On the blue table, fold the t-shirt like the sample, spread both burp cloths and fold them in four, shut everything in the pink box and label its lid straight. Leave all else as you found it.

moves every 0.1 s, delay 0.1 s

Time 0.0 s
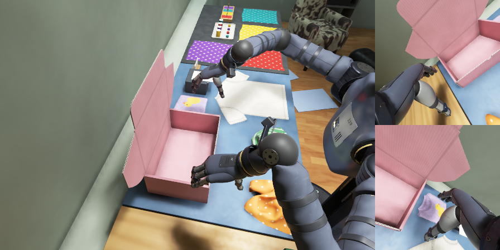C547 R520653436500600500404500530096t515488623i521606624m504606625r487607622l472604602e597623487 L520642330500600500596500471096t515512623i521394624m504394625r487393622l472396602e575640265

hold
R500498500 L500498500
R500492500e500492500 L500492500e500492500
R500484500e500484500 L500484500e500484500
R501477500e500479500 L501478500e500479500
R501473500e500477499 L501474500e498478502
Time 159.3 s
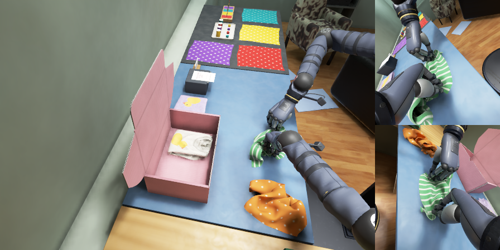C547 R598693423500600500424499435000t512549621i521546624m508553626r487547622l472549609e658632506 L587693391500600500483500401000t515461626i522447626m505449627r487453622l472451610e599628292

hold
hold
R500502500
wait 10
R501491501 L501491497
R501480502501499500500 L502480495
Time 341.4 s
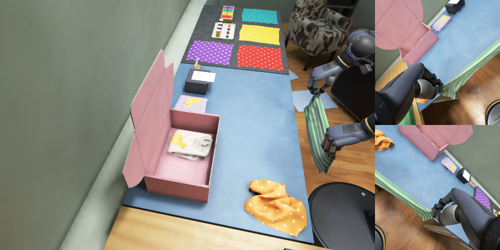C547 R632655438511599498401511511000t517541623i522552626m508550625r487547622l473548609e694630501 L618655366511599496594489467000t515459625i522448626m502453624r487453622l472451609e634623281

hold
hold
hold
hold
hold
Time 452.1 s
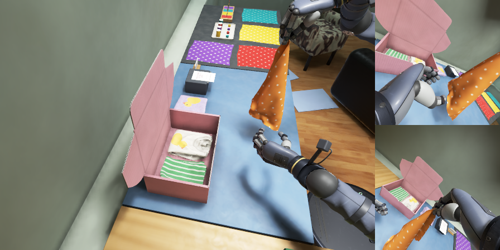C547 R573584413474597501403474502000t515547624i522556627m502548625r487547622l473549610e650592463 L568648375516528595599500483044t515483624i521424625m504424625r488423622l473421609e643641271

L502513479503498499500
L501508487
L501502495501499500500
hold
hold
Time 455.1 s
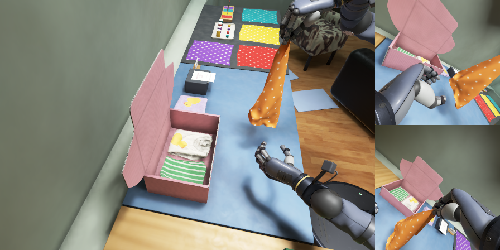C547 R573584413474597501403474502000t515547624i522556627m502548625r487547622l473549610e650592463 L569653367513524596599500486044t515483624i521424625m504424625r488423622l473421609e649646267

hold
hold
hold
hold
hold
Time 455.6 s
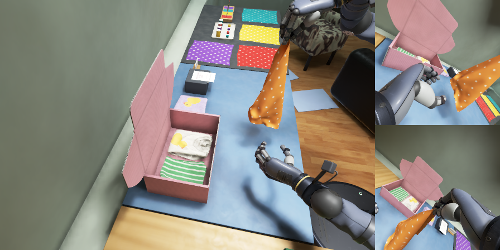C547 R573584413474597501403474502000t515547624i522556627m502548625r487547622l473549610e650592463 L569653367513524596599500486044t515483624i521424625m504424625r488423622l473421609e649646267

hold
hold
hold
hold
hold
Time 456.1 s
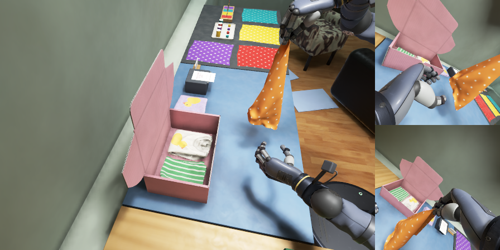C547 R573584413474597501403474502000t515547624i522556627m502548625r487547622l473549610e650592463 L569653367513524596599500486044t515483624i521424625m504424625r488423622l473421609e649646267

hold
hold
hold
hold
hold
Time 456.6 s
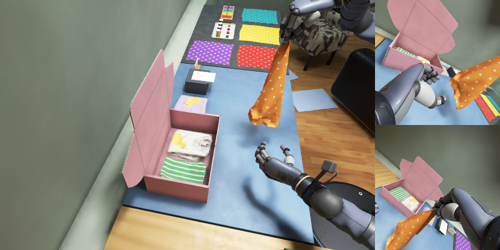C547 R573584413474597501403474502000t515547624i522556627m502548625r487547622l473549610e650592463 L569653367513524596599500486044t515483624i521424625m504424625r488423622l473421609e649646267

hold
hold
R502500500501494500500 L500500500499503500500t500499500r500504500l500504500
R504500500503487500500 L499500501498506501500t501489499i500505500m500503500
R504500500504485500500 L498500501498508501500t500496500i500503500
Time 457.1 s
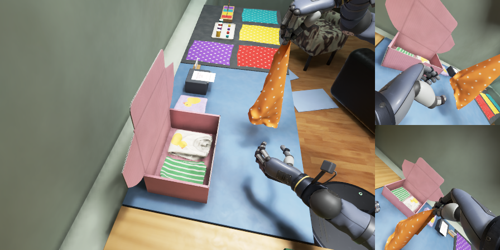C547 R573584413474597500404474495000t515547624i522556627m502548625r487547622l473549610e650593463 L569653367516525596599500483043t515482624i521424625m504424625r488425622l473423609e649647268

R503500500504485500500 L499499501499508500500t500489498i500505499m500503499
R504501500503485500500 L499499501499507500500t501478494i500512498m500507499
R504501499503485500500 L499499501499507501500t500503500i500500501m500501500
R504500499504485500500 L499499502498507501500i500496501e492497508
R504500499504485500500 L499500502498507501500
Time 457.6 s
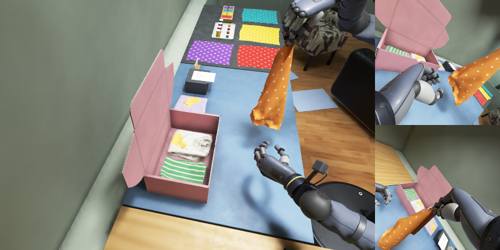C547 R575585412474597500409475467000t515547624i522556627m502548625r487547622l473549610e651595466 L569653367529527592595500470023t516469622i521432625m504429625r488427622l473425609e646649273

R504500499503485500500 L500500502499508501500
R504501499503485500500 L500500502499508501500
R504501500503485500500 L499499502498507501500
R504501500504485500500 L499499502498507500500
R504500499504485500500 L500499502498507500500
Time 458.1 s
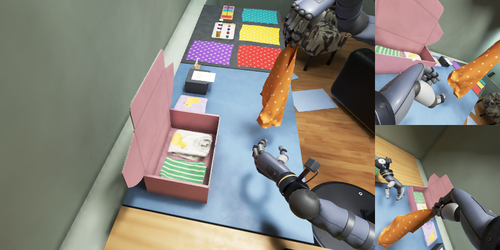C547 R578585412474597499422478441000t515548624i522556627m502548625r487547622l473549610e651596467 L569653368541531586590501457036t515478624i521428625m504428625r488427622l473425609e641647278

R504500499504486499500 L500500502499507501500
R505500499503486499500 L500500502499507501500
R505500498503485500500 L499500503498508501500
R504500499504485500500 L499499503498508501500
R504500500504485500500 L500500503498507501500
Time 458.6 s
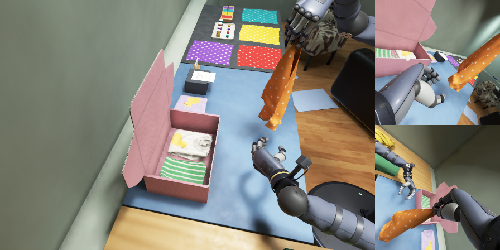C547 R580585411475597499442484421000t515548624i522556627m502549625r487547622l473549610e651596466 L569653369552534578583500444036t515478624i521428625m504428625r488427622l473425609e636645284

R505500499503485502500e500497500 L500500503499507501500
R505501499502485503500 L500499503499507501500
R505501500502485503500 L501499504498507502500
R505501500502485503500 L501500504498506502500
R504500500502486503500 L500499504499506501500
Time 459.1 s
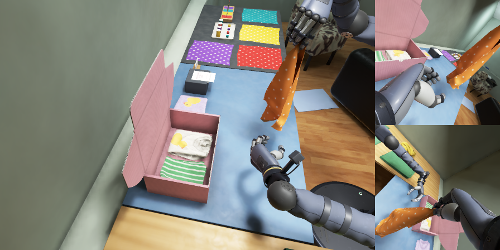C547 R582585411471596496467486407000t515548624i522556627m502549625r487547622l473549610e650596465 L570653371561537570575500434036t515478624i521428625m504428625r488427622l473425609e632642291

R505501499502486503500 L500499503499507501500
R505501499502485503500 L501499504499507502500
R505500500502485503500 L501500505498507502500
R505500499502485504500 L501500505498507502500
R505501500502485504500 L501499506499507502500
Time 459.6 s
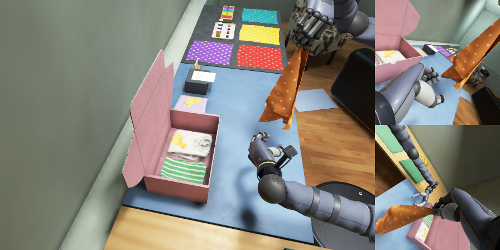C547 R584586411467594491495489401000t515548624i522556627m502549626r487547622l473549610e649596463 L570653373569540560566501425036t515478624i521428625m504428625r488427622l473425609e628638299

R505501500502485503500 L501499506499506501500
R505500500503486503500 L501499506498506501500
R505500499503486503500 L502500505498507502500
R505500499502485503500 L502499506499507502500
R505501500502485503500e501493498 L501500506499507502500
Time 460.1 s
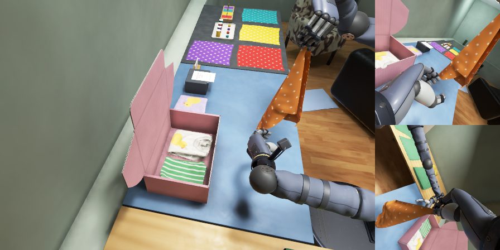C547 R587586410464592486523494403000t515548624i522556627m502550626r487547622l473549610e648595460 L571653375574544550556500417036t515478624i521428625m504428625r488427622l473425609e624633309

R504501500502485503500e502489499 L501500506498507502500
R504500501502485503500e502490497 L502499506499506501500
R505500500502486503500e501493496 L502499505499504501500
R503500499502492502500 L502499502499502501500
R501500499501497501500
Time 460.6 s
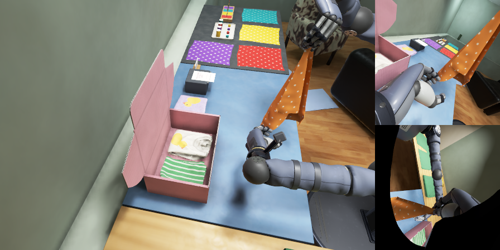C547 R589586410463591479548499412000t515548624i522556627m502550626r487547622l473549610e649591459 L572653378578546542547500412036t515478624i521428625m504428625r488427622l473425609e621625323

L500500499
hold
hold
hold
hold
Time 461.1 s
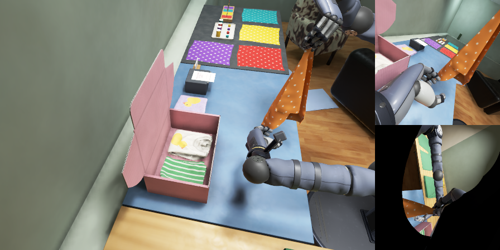C547 R589586410463590479548500413000t515548624i522556627m502550626r487547622l473549610e649591458 L572653378578547542547500412036t515478624i521428625m504428625r488427622l473425609e621625323

hold
hold
hold
hold
hold
hold
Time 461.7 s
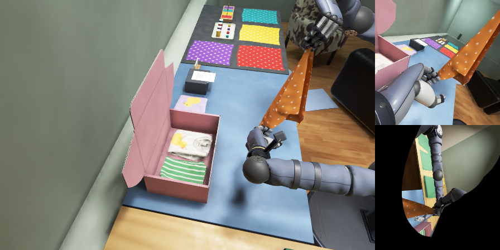C547 R589587410463590479548500412000t515548624i522556627m502550626r487547622l473549610e649591459 L572653378578547542547500412036t515478624i521428625m504428625r488427622l473425609e621625323

hold
hold
hold
hold
hold
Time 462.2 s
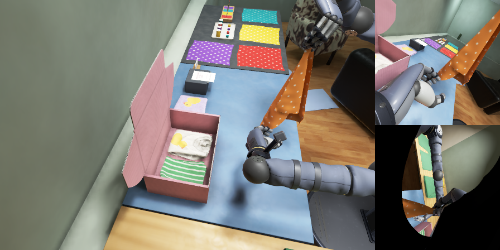C547 R589587410463590479548500412000t515548624i522556627m502550626r487547622l473549610e649591459 L572653378578547542547500412036t515478624i521428625m504428625r488427622l473425609e621625323

hold
hold
hold
hold
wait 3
L503500504498499500500
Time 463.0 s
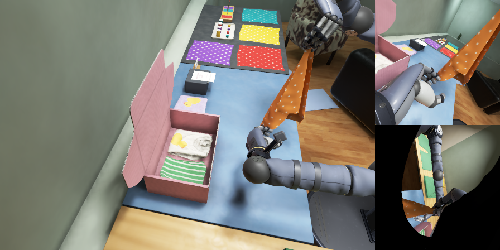C547 R589586410463590479548500412000t515548624i522556627m502550626r487547622l473549610e649591459 L572653378578547542547500412036t515478624i521428625m504428625r488427622l473425609e621625323

L508500507497498499500
L511499507497498499500
L513499508496497499500
L515499512495496499500
L517499514494495499500e506508476
